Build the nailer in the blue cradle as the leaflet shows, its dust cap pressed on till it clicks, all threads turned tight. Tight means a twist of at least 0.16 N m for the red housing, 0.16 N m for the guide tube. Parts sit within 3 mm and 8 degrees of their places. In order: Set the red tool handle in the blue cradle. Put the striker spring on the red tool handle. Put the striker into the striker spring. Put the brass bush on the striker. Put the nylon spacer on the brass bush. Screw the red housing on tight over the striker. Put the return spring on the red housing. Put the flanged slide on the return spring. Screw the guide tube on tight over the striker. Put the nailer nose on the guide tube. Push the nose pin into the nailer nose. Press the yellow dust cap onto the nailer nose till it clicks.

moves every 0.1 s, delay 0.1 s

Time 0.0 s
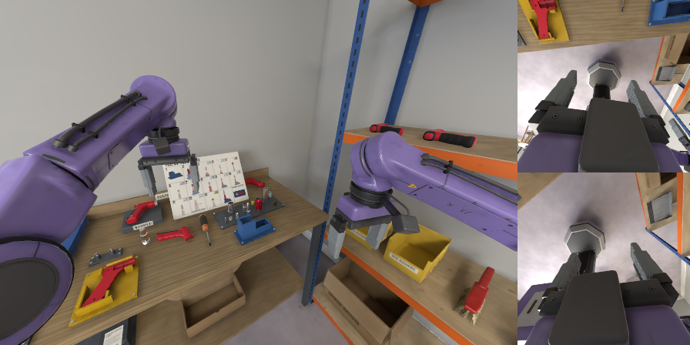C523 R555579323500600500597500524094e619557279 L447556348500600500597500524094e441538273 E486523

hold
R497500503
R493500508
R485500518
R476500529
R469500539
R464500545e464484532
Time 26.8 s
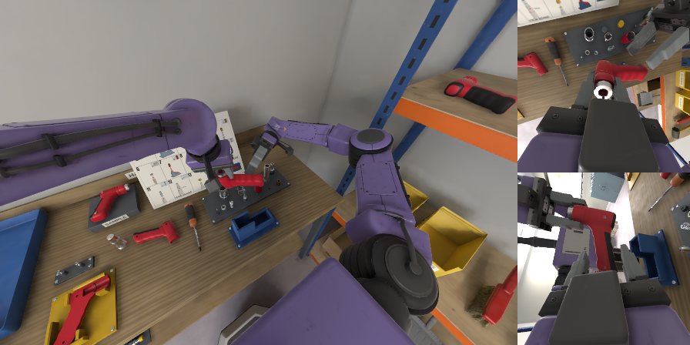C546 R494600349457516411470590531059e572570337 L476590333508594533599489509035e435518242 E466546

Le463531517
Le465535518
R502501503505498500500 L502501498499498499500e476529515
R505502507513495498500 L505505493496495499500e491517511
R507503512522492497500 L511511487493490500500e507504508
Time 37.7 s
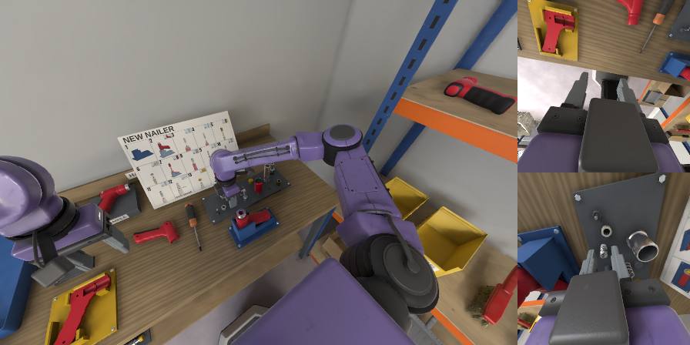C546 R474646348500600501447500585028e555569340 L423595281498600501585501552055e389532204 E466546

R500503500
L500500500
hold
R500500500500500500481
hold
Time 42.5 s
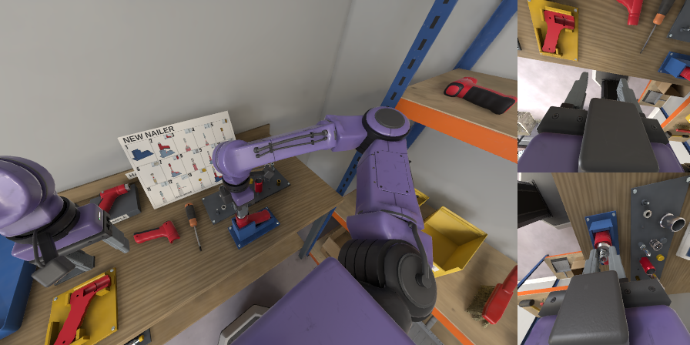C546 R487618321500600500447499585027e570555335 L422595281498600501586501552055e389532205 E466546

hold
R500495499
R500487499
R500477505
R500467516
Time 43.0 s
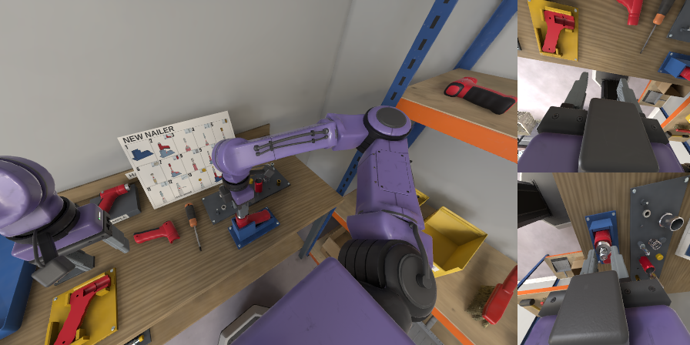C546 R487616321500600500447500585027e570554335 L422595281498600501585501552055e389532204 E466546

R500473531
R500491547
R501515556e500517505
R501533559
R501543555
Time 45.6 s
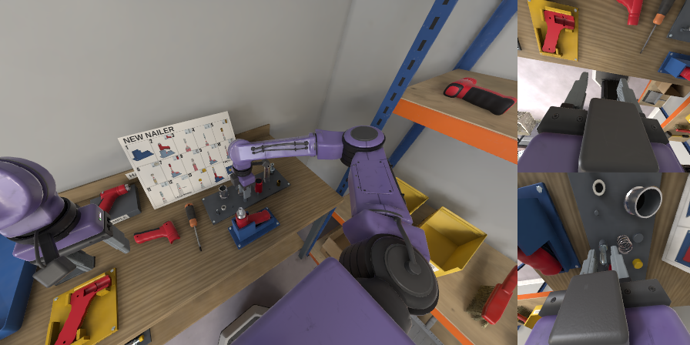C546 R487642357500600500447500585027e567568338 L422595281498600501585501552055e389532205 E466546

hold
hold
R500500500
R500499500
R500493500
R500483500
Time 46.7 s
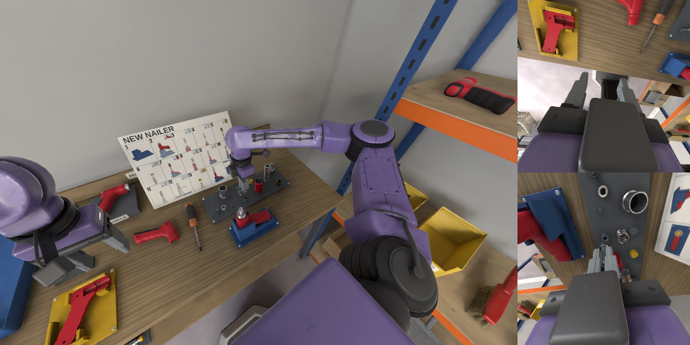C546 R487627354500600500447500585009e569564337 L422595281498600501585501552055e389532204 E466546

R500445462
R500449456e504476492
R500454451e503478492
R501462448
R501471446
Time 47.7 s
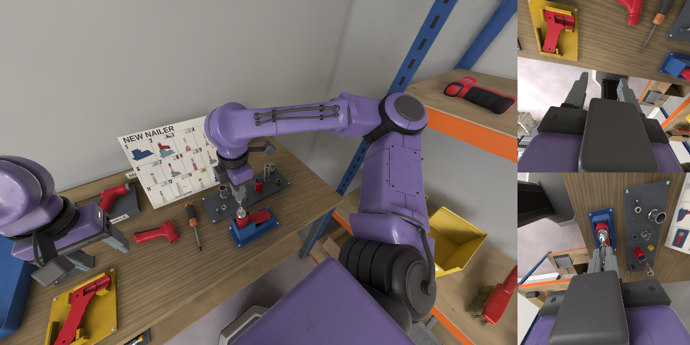C546 R487599322500600500447500585009e571546332 L422595281498600501586501552055e389532205 E466546

R500500499
hold
hold
hold
R500501500
R500503500
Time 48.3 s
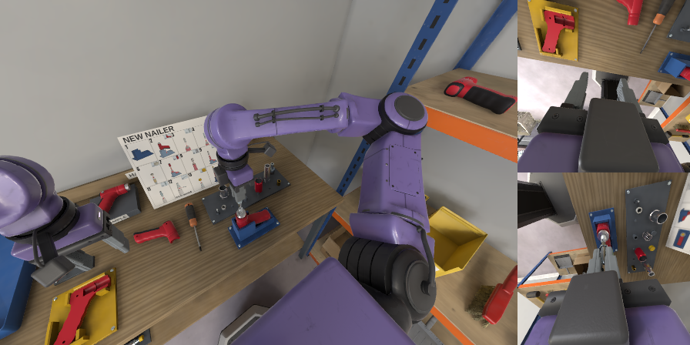C546 R487599321500600500447500585009e571546332 L422595281498600501586501552055e389532204 E466546

R501506500
R501507500
R500507500
R500507500
R500507500
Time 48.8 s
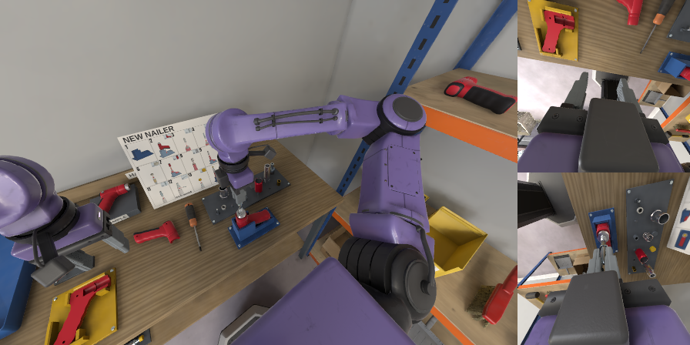C546 R487601321500600500447500585009e571547332 L422595281498600501586501552055e389532204 E466546

R500507500
R500507500
R500507499
R500507499
R500507500e501507503
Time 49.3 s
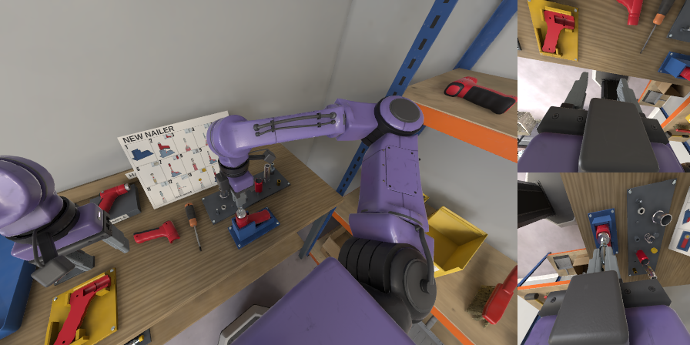C546 R487604321500600500447500585009e571548332 L422595281498600501585501552055e389532204 E466546

R500507500
R500505500
R500503500
hold
hold
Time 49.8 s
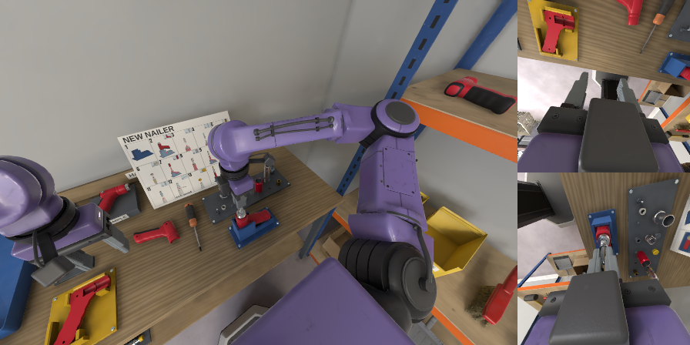C546 R487607321500600500447500585009e570550333 L422595281498600501585501552055e389532204 E466546

hold
R500500500500500501514
hold
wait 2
R500496500
R500489500
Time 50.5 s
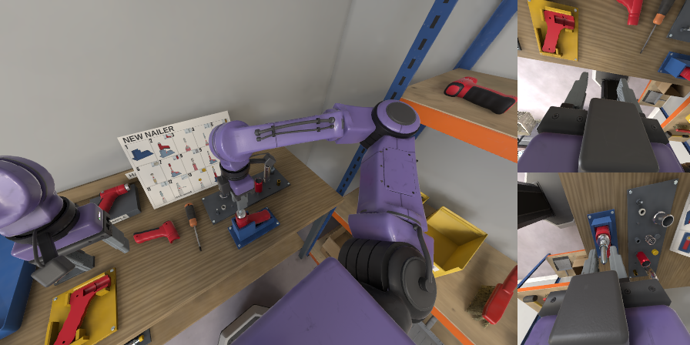C546 R487607321499600500447500585023e571551333 L422595281498600501585501552055e389532204 E466546

R502478503500496500500
R506468509500489500500
R514472520500480500503
R523489534500472500500
R529510544500466499500
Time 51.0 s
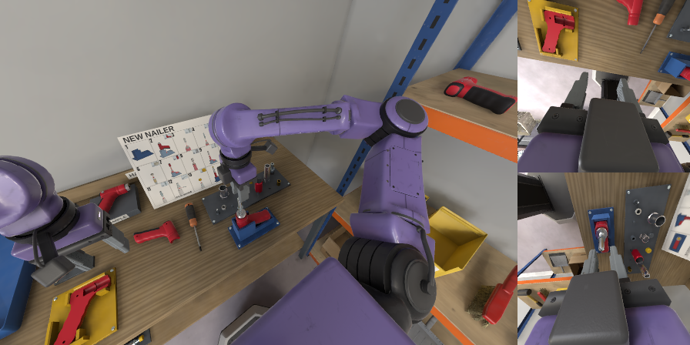C546 R489598324499600500439500579026e573548332 L423595281498600501585501552055e389532205 E466546

R531525549501463499500
R531532548501463499504e525536498
R530536546501463500500
R530537545501462500500
R529539544501462500500
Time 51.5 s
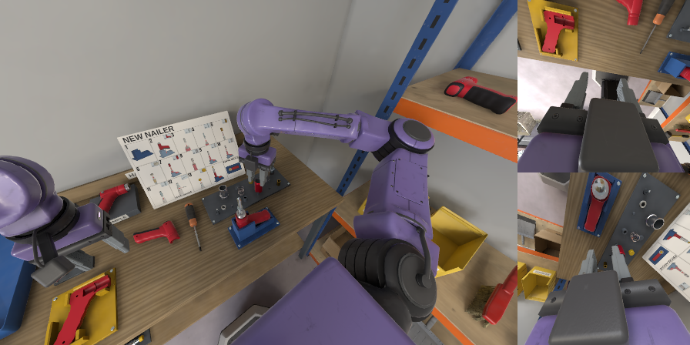C546 R501606343500600500407500538030e584561330 L422595281498600501586501552055e389532204 E466546

R529540544500462500500
R528541543500462500500
R527541542501462500503
R527542541501462500500
R526543540501463500500
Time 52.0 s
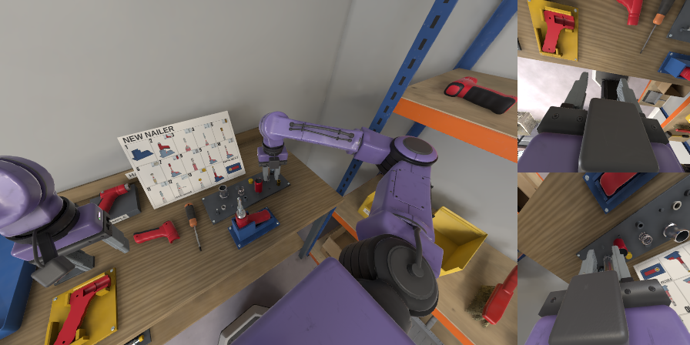C546 R514623362500600499401500483033e590570328 L422595281498600501585501552055e389532204 E466546

R524543538501464500500
R520539532501469500500
R514531523501476501500
R508520514501485501500
R504510506501492500500
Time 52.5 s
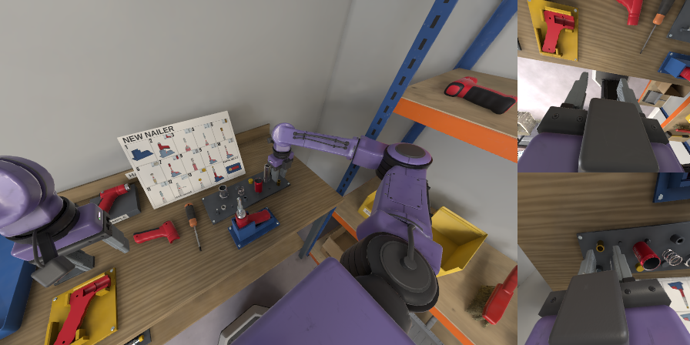C546 R523640376500600499421500438033e591574328 L422595281498600501585501552055e389532204 E466546

hold
R500500500
hold
hold
R499504500
R499509499
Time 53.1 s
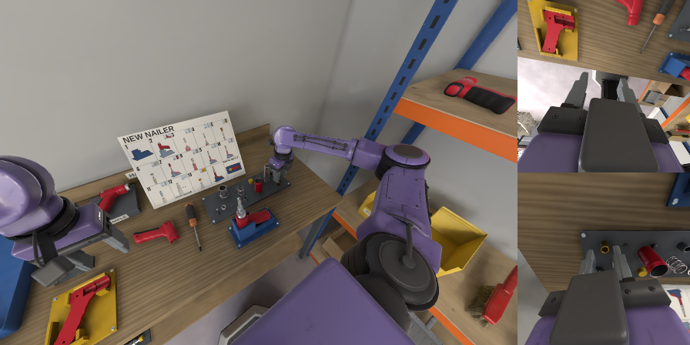C546 R524643378500600500426500433033e590575328 L422595281498600501585501552055e389532204 E466546

R499516499
R499519499
R499518499
R500515499
R500509500
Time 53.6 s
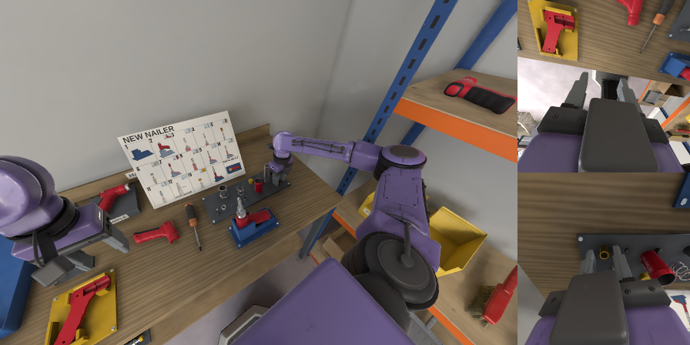C546 R524648378500600500426500433033e590576329 L422595281498600501586501552055e389532204 E466546

R500505500
hold
hold
hold
R500500500500500501466
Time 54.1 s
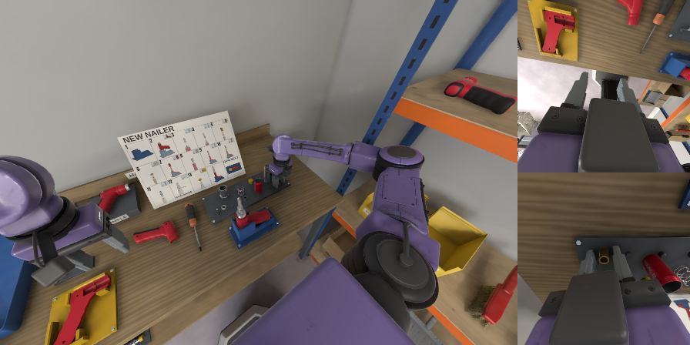C546 R524651378500600500426500433033e589577329 L422595281498600501586501552055e389532204 E466546

hold
hold
hold
R500495500
R500487499
R497472495e504497496
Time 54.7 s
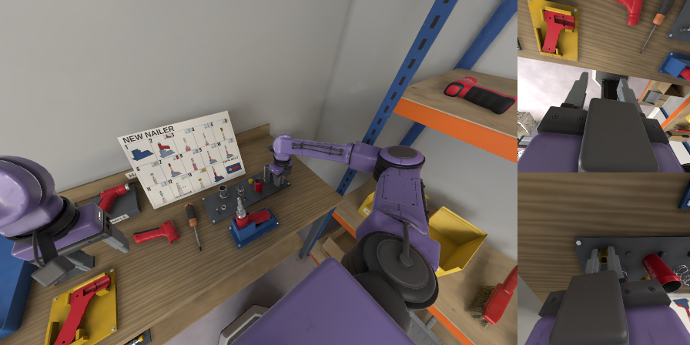C546 R524651378499600500426499433016e590577329 L422595281498600501585501552055e389532204 E466546

R492456489e505494498
R487446480e504492497
R481442471
R477444464
R474447459
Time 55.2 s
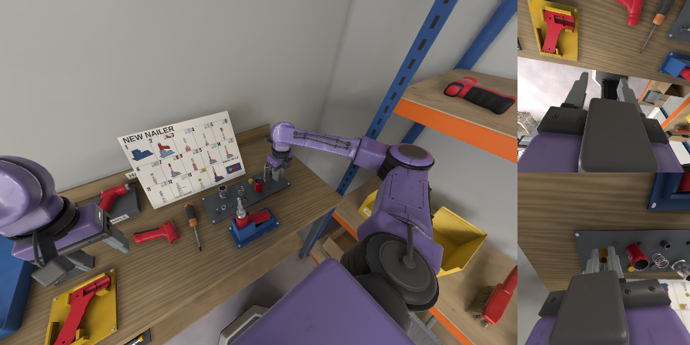C546 R521636374499600500426499433016e592574327 L422595281498600501585501552055e389532204 E466546

R472451456
R470454454
R469457452
R468459450
R467462448e475481511
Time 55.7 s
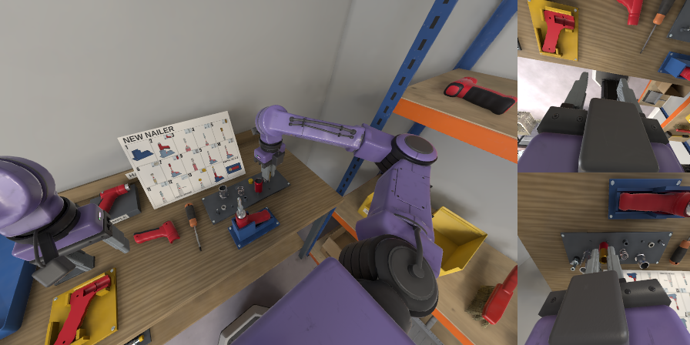C546 R508613354499600501426500433016e589568329 L422595281498600501585501552055e389532205 E466546

R466465447
R465469446
R465474446
R468481451
R475490461
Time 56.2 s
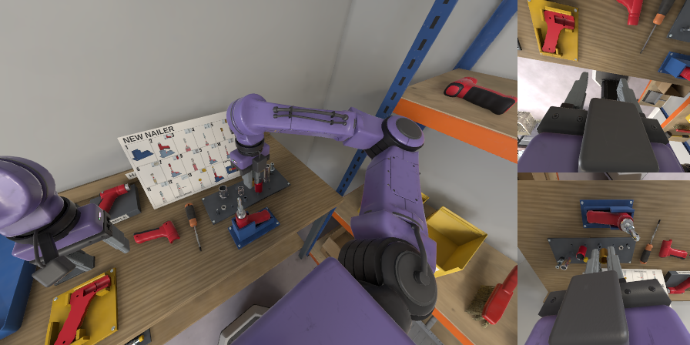C546 R494599332499600500426500433016e577558333 L422595281498600501585501552055e389532204 E466546

R484497474
R492501487
hold
hold
hold
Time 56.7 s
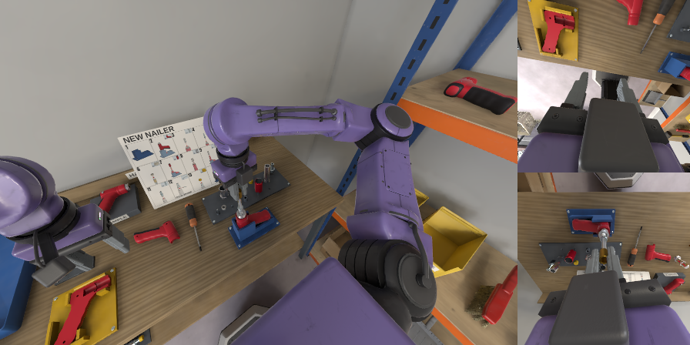C546 R487596321499600500426500433016e570553334 L422595281498600501586501552055e389532205 E466546

hold
R499505500
R499512501
R499522501
R500528501
R500528500e500516504
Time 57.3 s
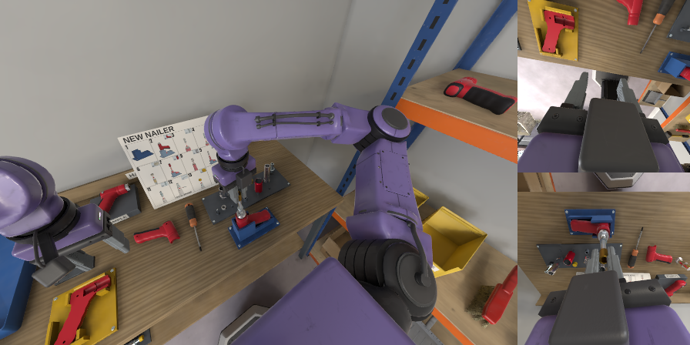C546 R487600321499600500426499433016e570554335 L422595281498600501585501552055e389532205 E466546

R500523500
R500517499
R500513500
hold
R500504500
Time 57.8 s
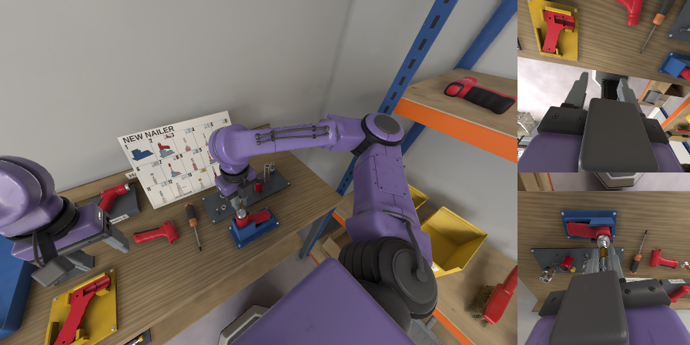C546 R487610322499600500426499433016e570559336 L422595281498600501585501552055e389532204 E466546

hold
hold
hold
R500500500500500500514
hold
hold
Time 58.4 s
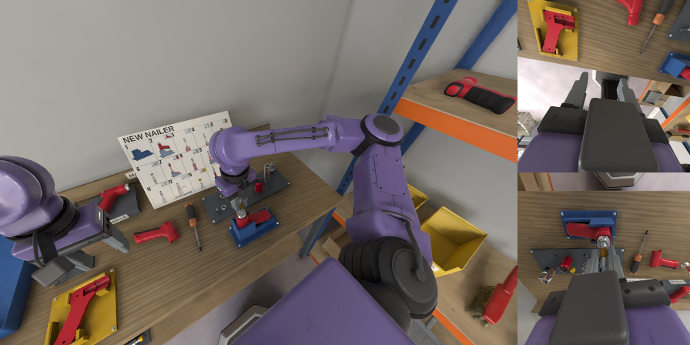C546 R487610322499600500426499433029e570560336 L422595281498600501586501552055e389532204 E466546

hold
R500498500
R500492500
R500484500
R497474503500504500500
R493471508500509500503
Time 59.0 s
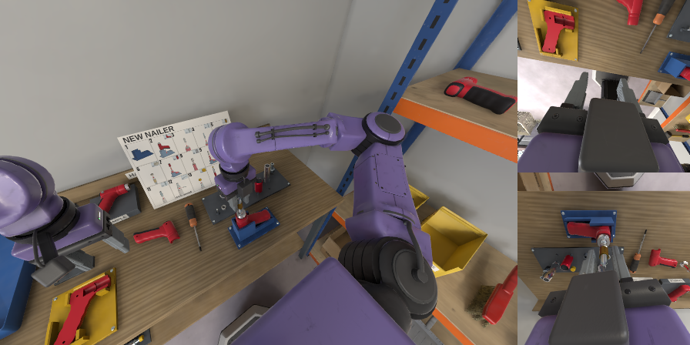C546 R487607322499600500426499433030e570559336 L422595281498600501586501552055e389532204 E466546

R483488519500521499500
R475513529500531499500e478498505
R470534535500539499500e474507508
R470545536500542500500e474514509
R472549533501543500500e474515508
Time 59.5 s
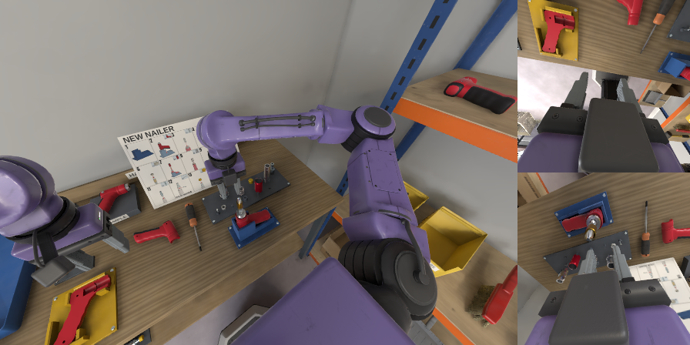C546 R478608331501600499406500465033e563555337 L423595281498600501585501552055e389532205 E466546

R475552530501544501503
R477555527501543501500
R480557524501543501500
R484558519501542500500e478519504
R488557515501540500500e481519503
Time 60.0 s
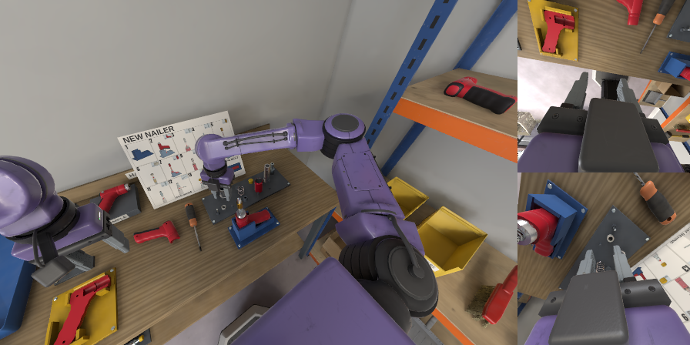C546 R468631343501600500404501527036e552561340 L422595281498600501585501552055e389532205 E466546

R493547509500532501500e487517502
R496534504500522501500e492512501
R499518501500512501500e497508501
R500508500
hold
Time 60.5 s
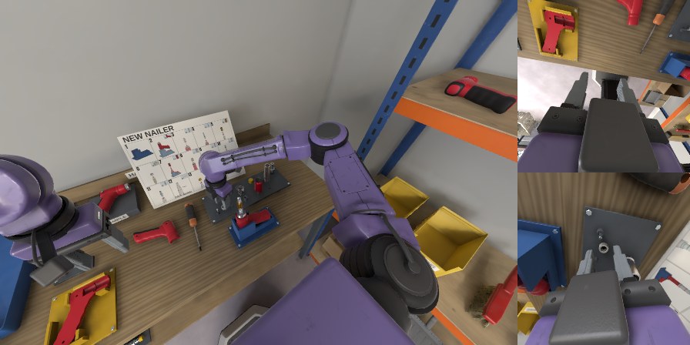C546 R466646346500600499421501561036e546567340 L422595281498600501586501552055e389532204 E466546

hold
hold
R500505499
R500511499
R500515499
R500515500
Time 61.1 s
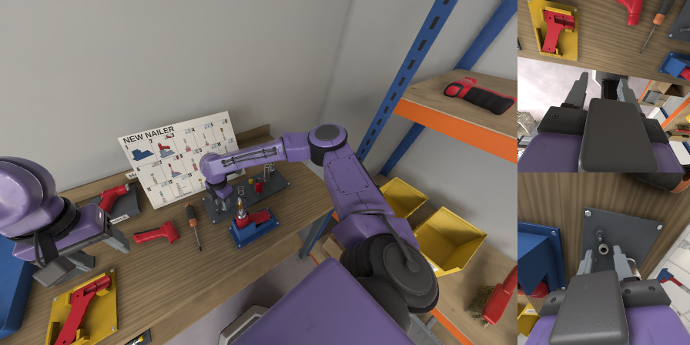C546 R466648346500600500421500561036e546569341 L422595281498600501586501552055e389532205 E466546

R500511500
hold
R500502500
hold
R500500500501500500464
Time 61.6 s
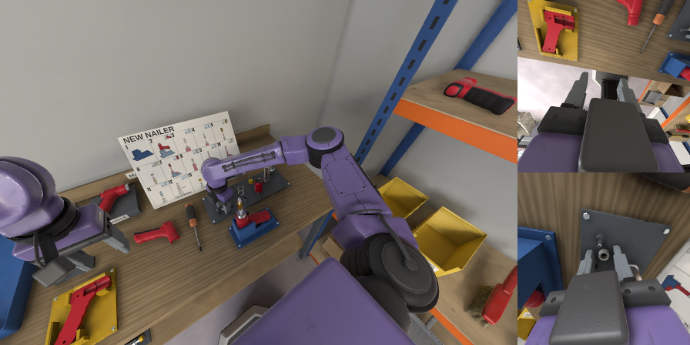C546 R466653346500600500421500561036e545571341 L422595281498600501585501552055e389532205 E466546

hold
hold
hold
R500499500
R500492500
R500483500
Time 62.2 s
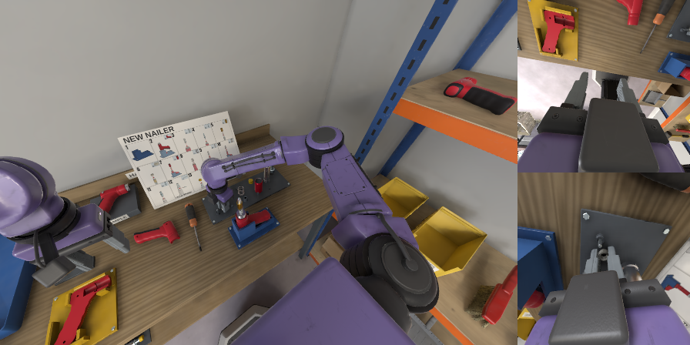C546 R466653346500600500421500561017e545570341 L422595281498600501585501552055e389532205 E466546

R501466499e507486499
R502452497e510480498
R505441494e513473496
R507437491e514471495
R510436487
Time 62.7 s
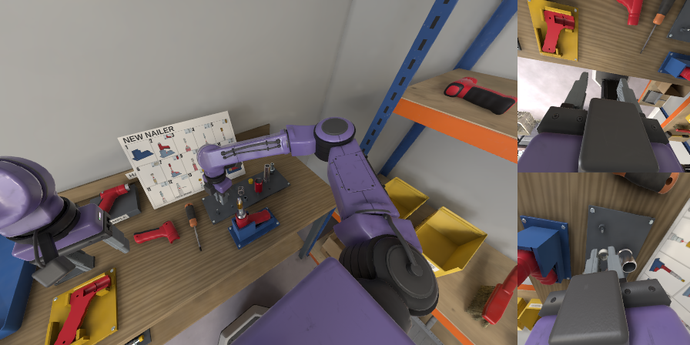C546 R467635345500600501421499562017e548564340 L422595281498600501586501552055e389532204 E466546

R513437484
R517439480
R521442477e522473489
R525445472e525476488
R528450468e527479487
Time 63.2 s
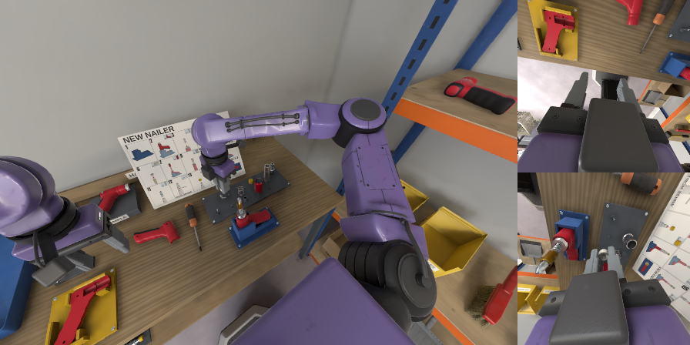C546 R473609338499600501421499562017e556551336 L422595281498600501586501552055e389532205 E466546

R532460463e529482487
R533472461e530487487
R528489467e524495491
R520501477
R510507488
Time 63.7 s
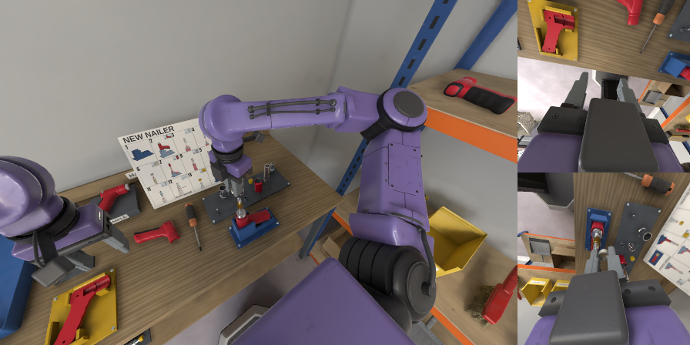C546 R485596323499600501421499561017e568544331 L422595281498600501586501552055e389532205 E466546

hold
hold
hold
hold
R501505500
R502510500
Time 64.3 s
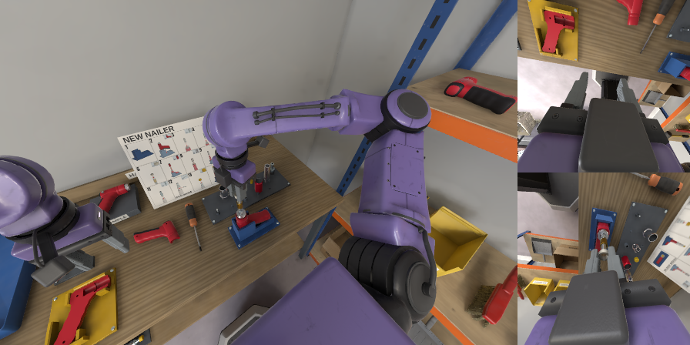C546 R487597321500600500421500561017e570545331 L422595281498600501585501552055e389532205 E466546

R502515500
R501516500
R500515500
R500512500
R500508500
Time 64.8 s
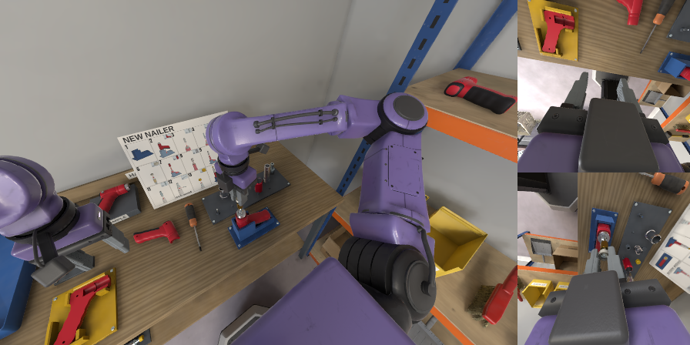C546 R487603321500600500421500562017e571547332 L422595281498600501586501552055e389532204 E466546

hold
hold
hold
R500500500500500500514
hold
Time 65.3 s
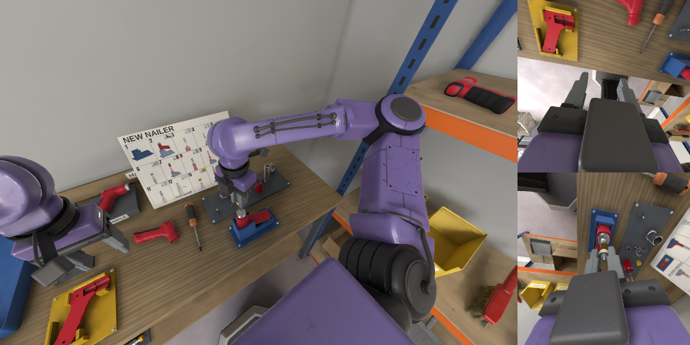C546 R487605321500600500421500561017e571547332 L422595281498600501585501552055e389532204 E466546

hold
hold
R500498500
R500491500
R501485502500499500504
R503488512500494500500
